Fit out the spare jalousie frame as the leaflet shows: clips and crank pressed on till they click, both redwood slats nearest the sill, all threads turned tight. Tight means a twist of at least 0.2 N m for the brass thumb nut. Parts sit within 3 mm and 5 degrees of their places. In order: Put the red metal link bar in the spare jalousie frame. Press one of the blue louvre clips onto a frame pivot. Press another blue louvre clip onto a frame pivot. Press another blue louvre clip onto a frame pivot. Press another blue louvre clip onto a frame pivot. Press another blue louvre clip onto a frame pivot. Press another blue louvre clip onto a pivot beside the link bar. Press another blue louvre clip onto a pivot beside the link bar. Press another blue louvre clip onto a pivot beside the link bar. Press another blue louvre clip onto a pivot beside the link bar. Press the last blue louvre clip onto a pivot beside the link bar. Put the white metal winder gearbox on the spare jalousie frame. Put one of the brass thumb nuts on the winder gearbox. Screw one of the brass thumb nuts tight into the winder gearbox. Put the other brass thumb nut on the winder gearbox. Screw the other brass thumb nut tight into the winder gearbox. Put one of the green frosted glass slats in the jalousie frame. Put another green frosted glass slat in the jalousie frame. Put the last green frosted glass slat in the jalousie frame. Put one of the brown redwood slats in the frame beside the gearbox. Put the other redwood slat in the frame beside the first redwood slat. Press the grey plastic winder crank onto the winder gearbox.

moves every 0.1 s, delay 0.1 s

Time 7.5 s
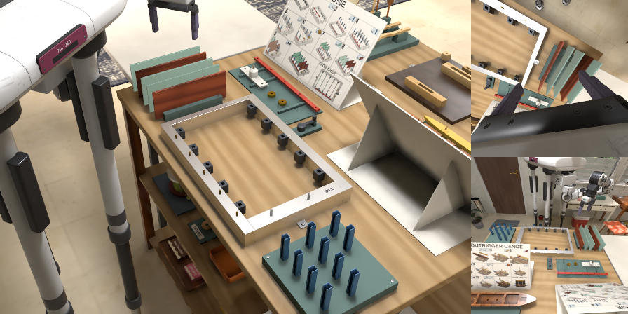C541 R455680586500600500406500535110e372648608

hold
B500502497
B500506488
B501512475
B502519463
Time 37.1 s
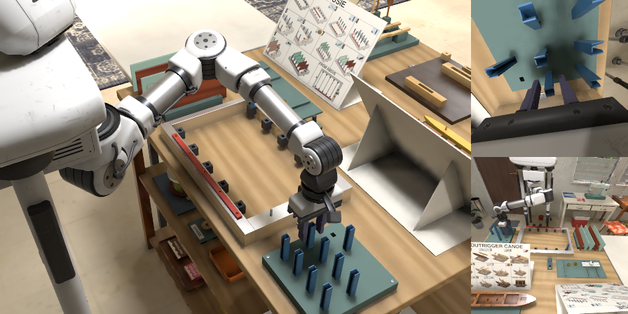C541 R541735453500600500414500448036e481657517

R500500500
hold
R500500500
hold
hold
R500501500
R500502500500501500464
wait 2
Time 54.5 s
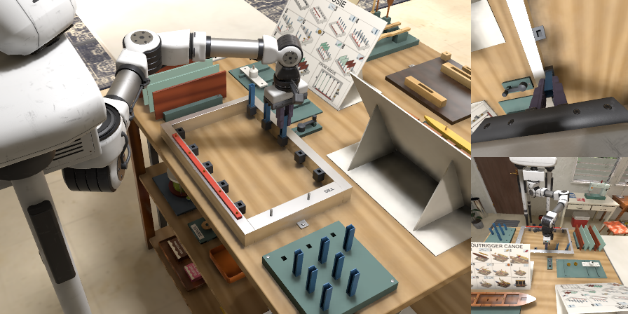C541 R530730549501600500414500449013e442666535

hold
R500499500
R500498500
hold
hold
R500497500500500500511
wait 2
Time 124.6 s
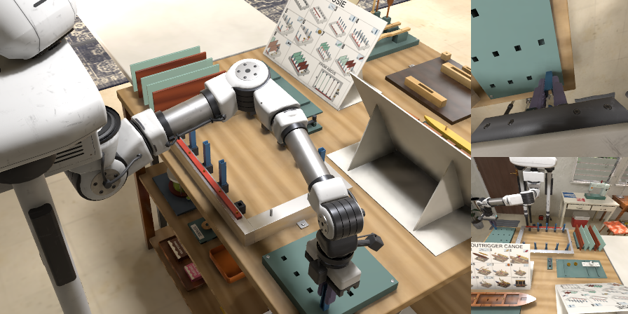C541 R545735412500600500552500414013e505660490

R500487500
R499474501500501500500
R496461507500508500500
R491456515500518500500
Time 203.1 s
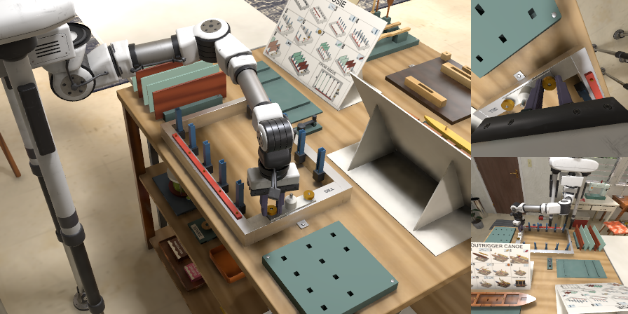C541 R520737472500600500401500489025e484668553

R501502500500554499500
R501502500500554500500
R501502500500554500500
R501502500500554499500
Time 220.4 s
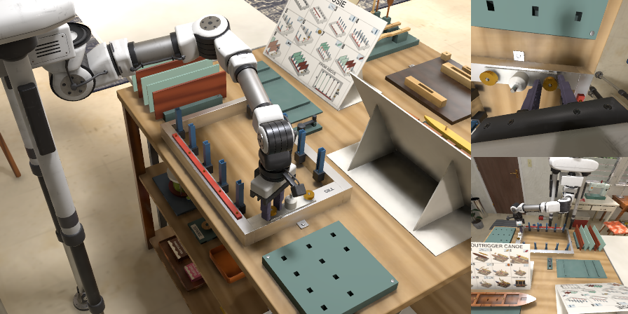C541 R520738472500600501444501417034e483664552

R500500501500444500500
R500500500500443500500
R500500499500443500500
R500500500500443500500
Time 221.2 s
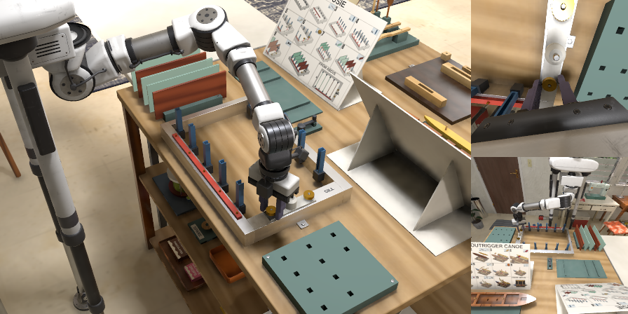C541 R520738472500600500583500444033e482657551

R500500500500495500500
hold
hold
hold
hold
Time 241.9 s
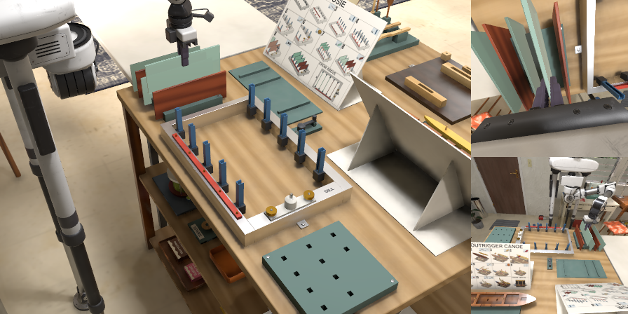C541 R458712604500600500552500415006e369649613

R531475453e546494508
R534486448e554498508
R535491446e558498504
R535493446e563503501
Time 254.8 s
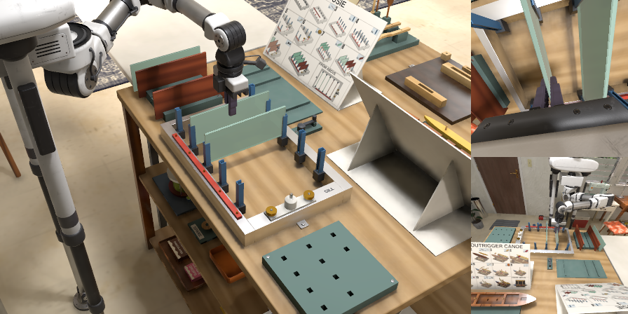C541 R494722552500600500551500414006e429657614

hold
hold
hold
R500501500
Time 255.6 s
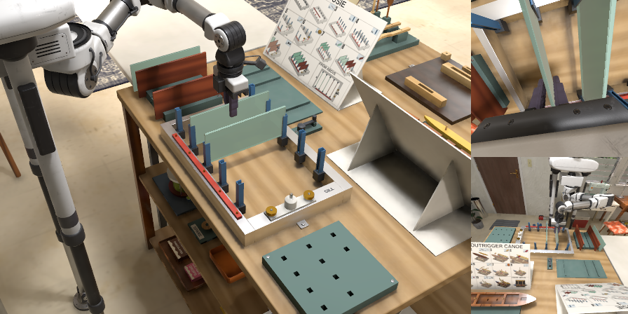C541 R494721552500600500551500414016e429657614

R499452504
R495446509500500500503e486482499
R484462526
R472485544
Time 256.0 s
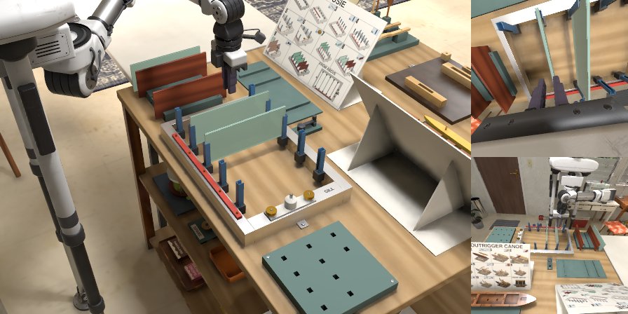C541 R492702555501600499551499414016e425649613

R466503554
R465510556500500501505
R464513556500500501500
R464513556
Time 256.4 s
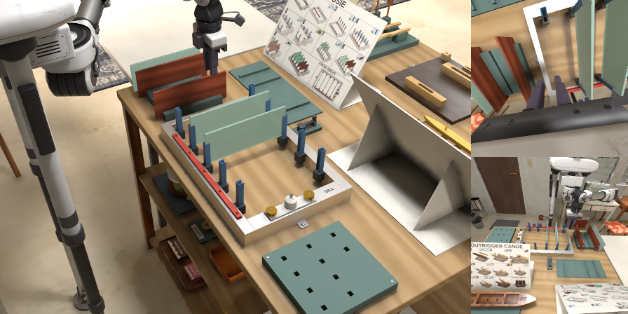C541 R478703577500600499551499414021e402653619

R464513556e444522501
R465513556501500500504e447521497
R465513555e451521494
R465513556e455518491
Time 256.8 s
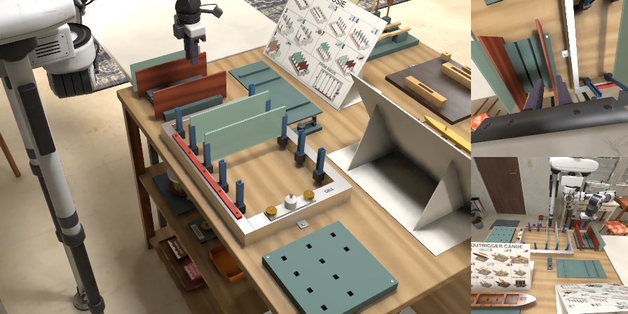C541 R462708600501600499551499414025e378663620

R464513556500500501500
R465513556500500501503
R466514555
R468517550
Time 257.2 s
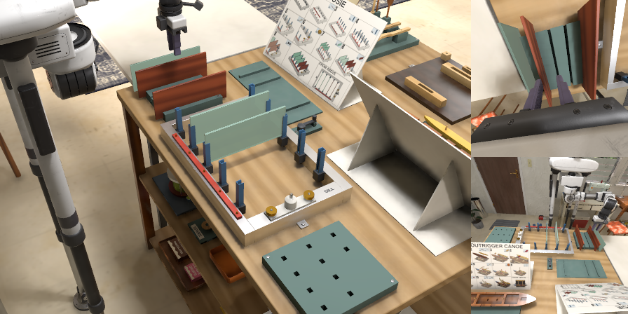C541 R447714624500600499551499414028e360670615

R479527533
R491536514
R499535503
R500527500
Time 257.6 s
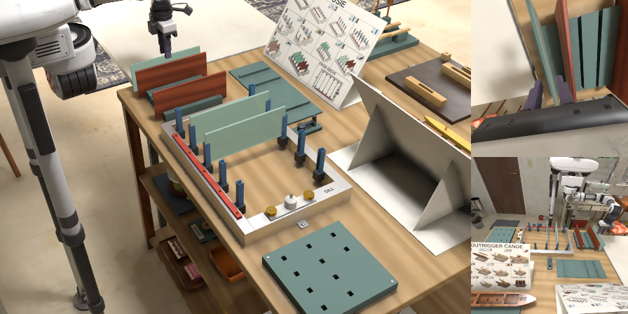C541 R439726635500600499551499414028e353676612

R500516500
R500509499
R501503500
hold
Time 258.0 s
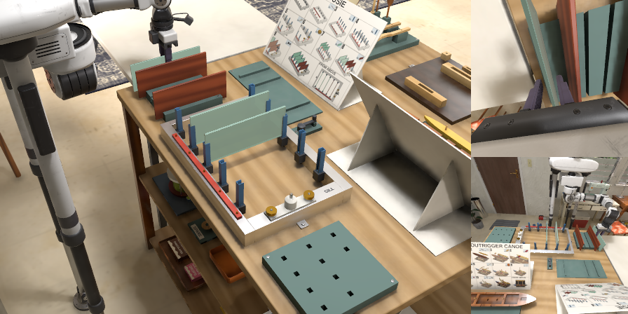C541 R439733635500600499551499414028e353680612

hold
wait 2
R500499499
R500497499500500500472
hold
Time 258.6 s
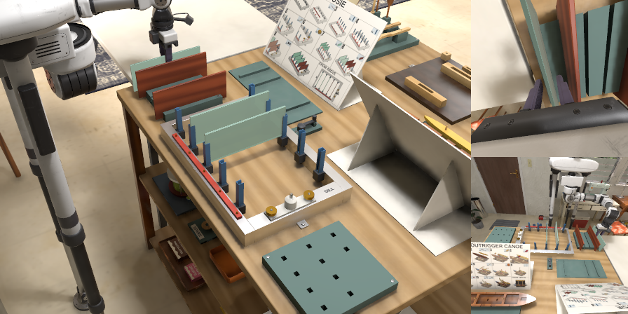C541 R439732635500600499551499414028e353680612

hold
hold
hold
hold
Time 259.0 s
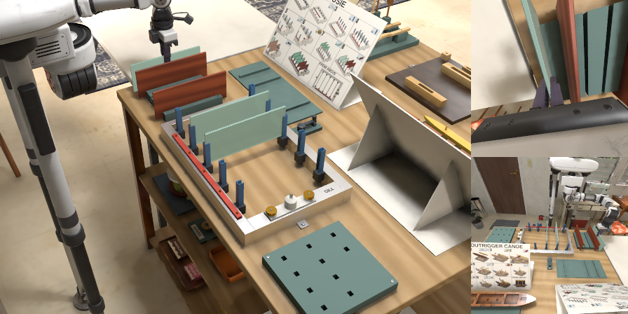C541 R439732635500600499551500414006e353679612

R501498500
R500487500
R500473500e500490500
R501458499e503483501
R503448495e503465499
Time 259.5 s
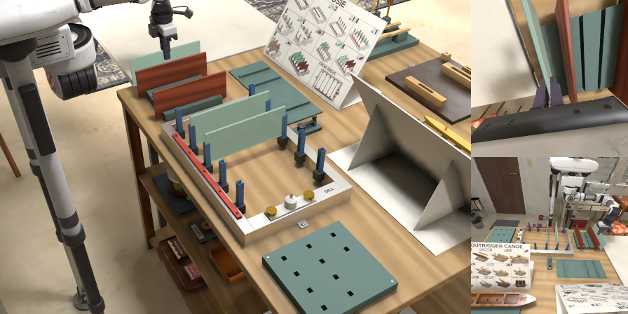C541 R439725635500600499551499414006e353677612

R510445484e507452498
R519449471e514459500
R528462459e521471504
R533477451
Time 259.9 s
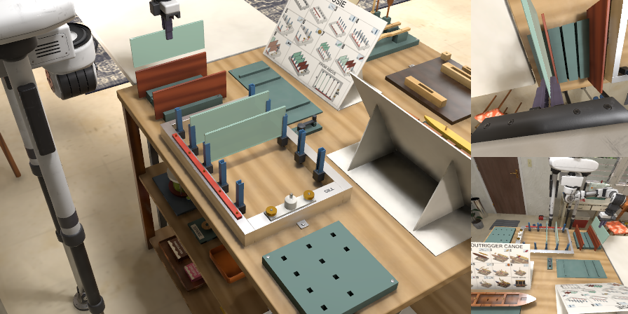C541 R445703626500600499551499414006e357662612

R536487445
R536491444
R536493444
R536493444e547491508
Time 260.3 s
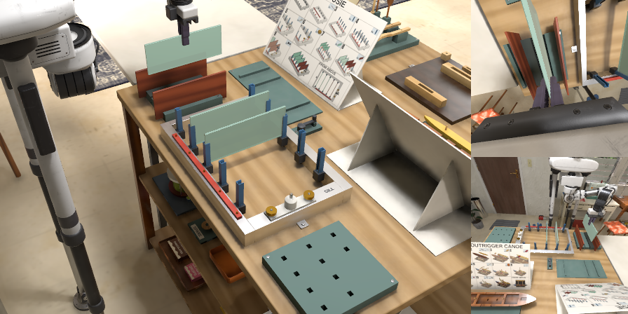C541 R460698604500600499551500414006e370653615

R537493444e553492506
R537493445
R534497449
R528503456
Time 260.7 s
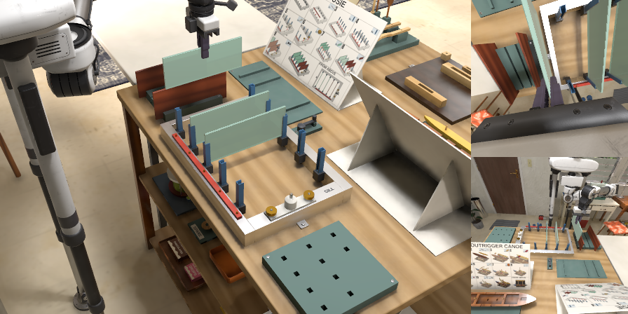C541 R476695581499600499551500414006e392647617

R518513472
R508518488
R502515497
R500507500
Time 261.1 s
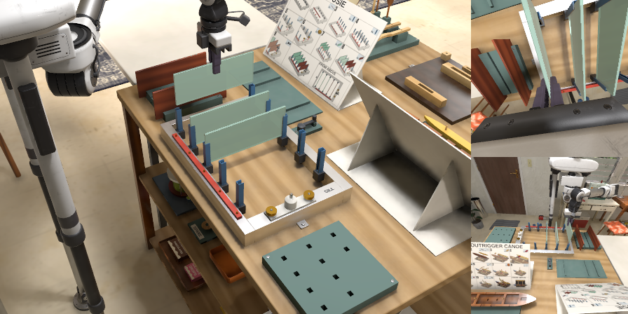C541 R483701571500600499551500414006e405645616

R500502500
hold
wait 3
R500500500
R501502500
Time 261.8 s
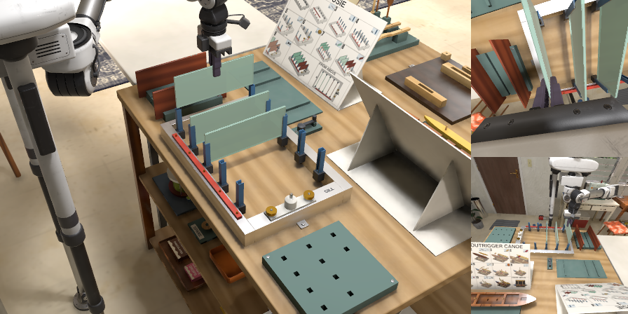C541 R483702571500600499551499414006e405646616

R500504500
R500506500
R500510500
R500514500
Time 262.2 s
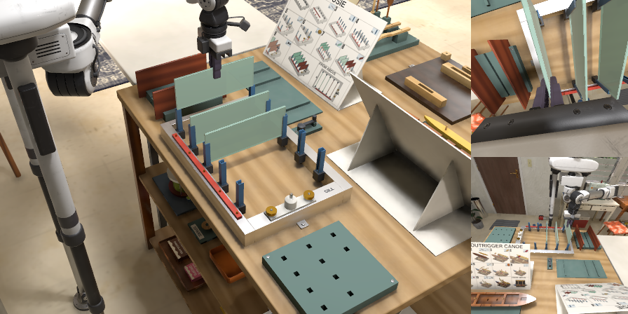C541 R483704571500600499551499414006e406647617

R500519500
R500522499
R500522499
R500519499
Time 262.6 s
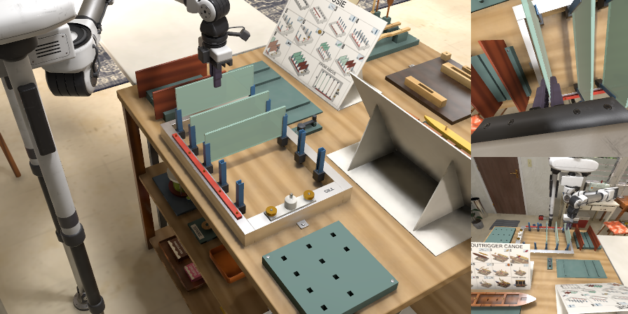C541 R483713571500600499551500414006e407650618

R500515499
R500512499
R500509499
R500506500
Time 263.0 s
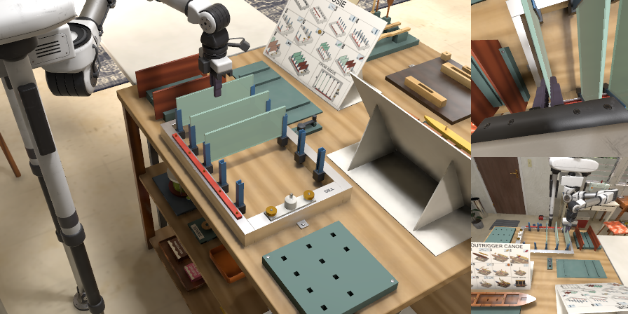C541 R483720571499600500551500414006e408653618

hold
hold
R500499500500500500500
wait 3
R500500500500500500510
hold
hold
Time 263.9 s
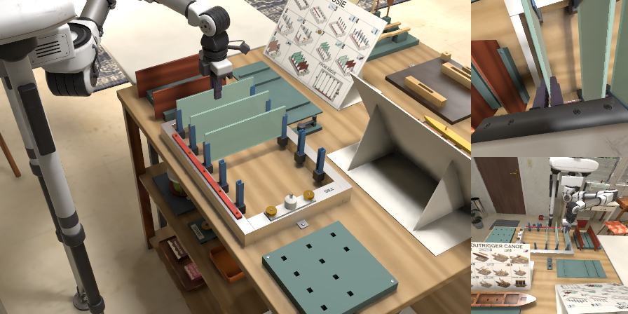C541 R483721571500600500551500414006e408654619

hold
R500499500
R500489500
R500476500
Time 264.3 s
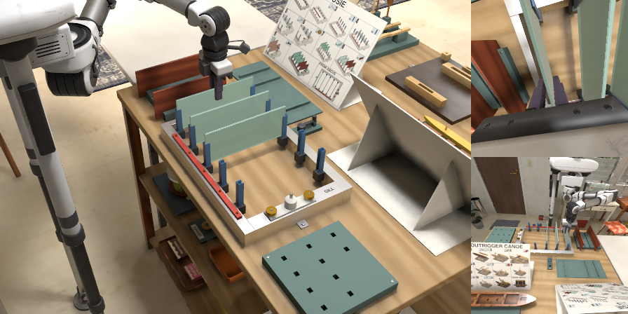C541 R483721571500600500551500414016e408654619

R499461501
R498452502500500500504e494487496
R489466514e482500502
R477493529500500500508
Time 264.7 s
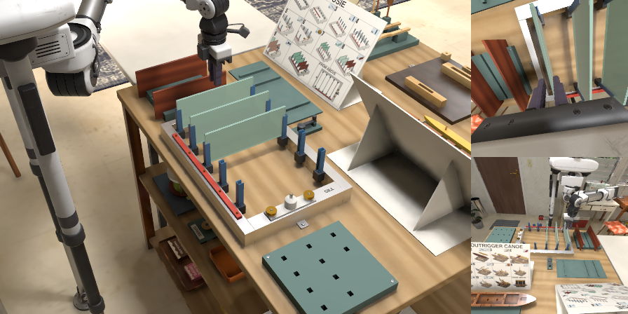C541 R483706571500600500551500414016e406648617

R470517539
R469530540500501500512
R470535539
R471535537
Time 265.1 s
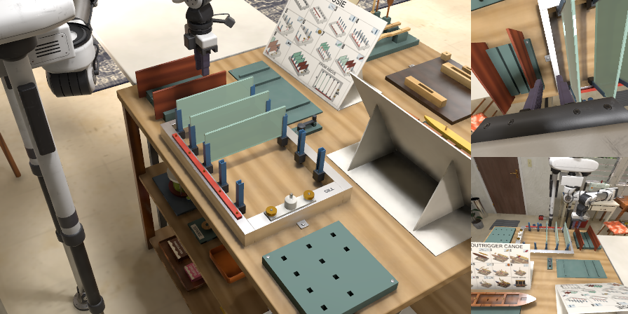C541 R471710585500600500551499414028e388655619

R478534526
R489534513
R497531504
R500525501
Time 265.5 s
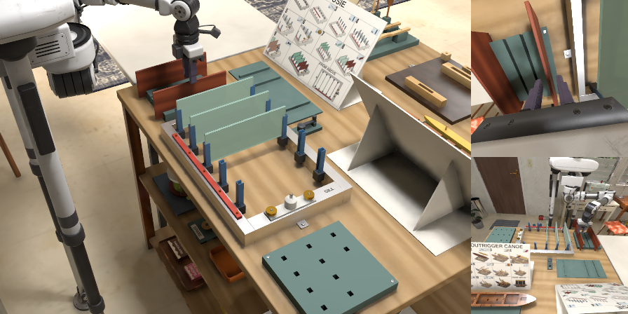C541 R462725596500600499551499414028e375664619

R500516500500500500500
R500509500
hold
hold
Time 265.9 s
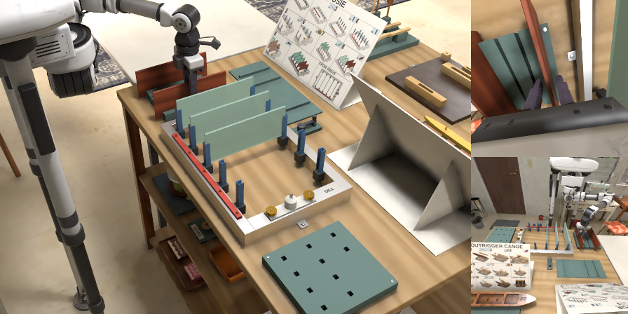C541 R462733597500600499551500414028e376667620

hold
R500500500
hold
hold
R500500500500500500472
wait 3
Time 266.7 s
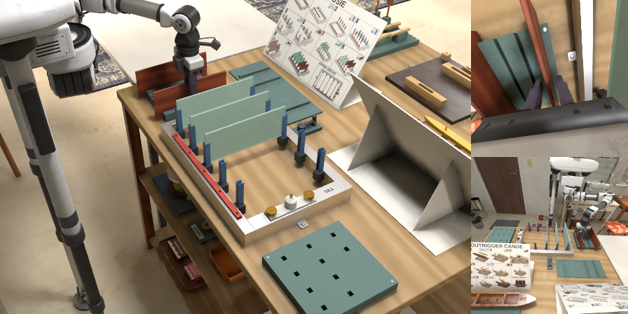C541 R462733597500600500551500414026e376668620

hold
hold
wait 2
R500495500
R500484500e499496499
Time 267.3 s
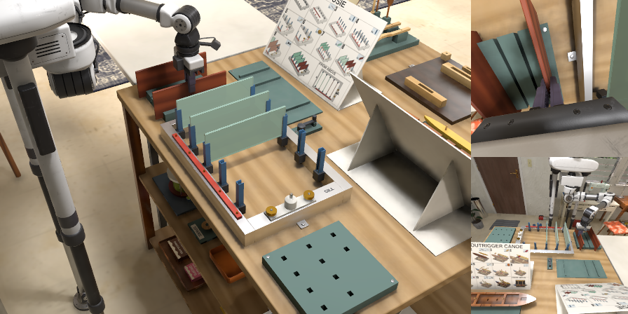C541 R462733597500600500551500414005e376668620

R500470500
R500458501
R501449499
R504443493
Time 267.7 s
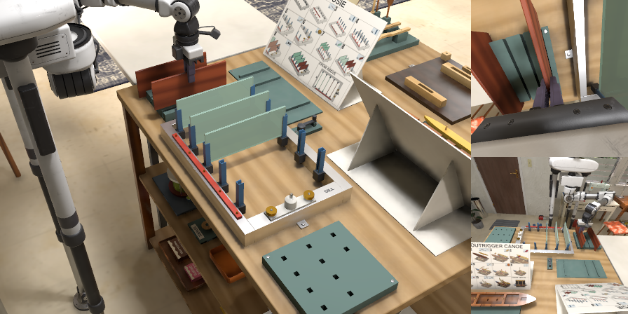C541 R462721597500600500551500414005e375663619

R510444484
R519453470
R527467458
R532482450
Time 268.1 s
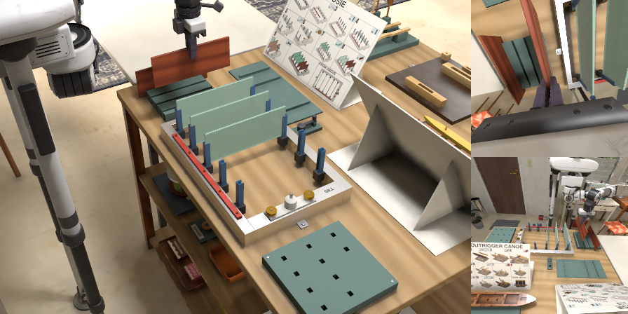C541 R466699590500600500551500414005e381650617

R534492446e558490498
R534496445e564501497
R534497445e564501492
R534497445e566505487
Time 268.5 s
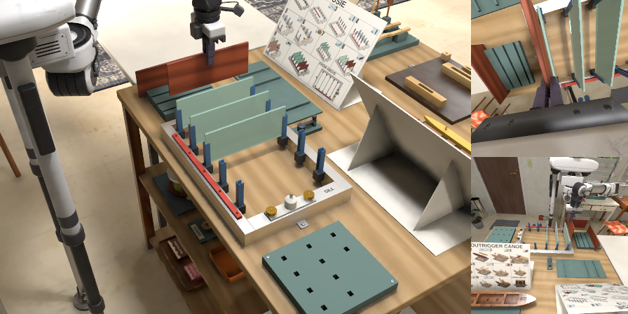C541 R481693568500600500551500414005e406645616

R535496445e564502481
R535497445e559495473
R534497445e557498469
R534497445e558507467
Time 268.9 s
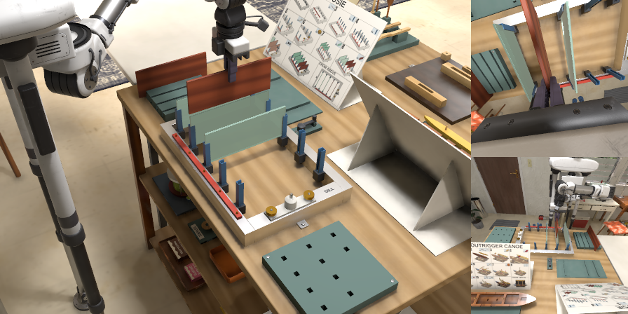C541 R496692545499600500551500414005e433644608

R534497445e554505462
R535497445e547498457
R534497445e542496453
R534497446e538498450
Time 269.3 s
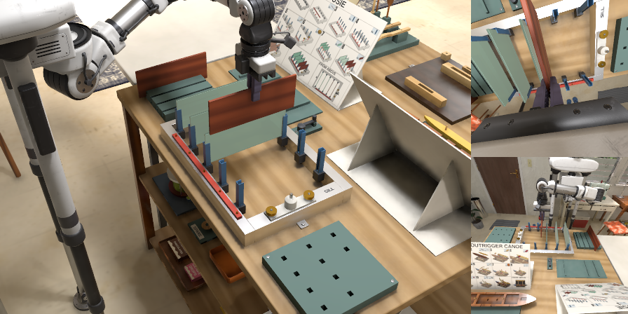C541 R511691522499600500551500414005e456645591

R533503449
R527516458
R519526471
R510528486
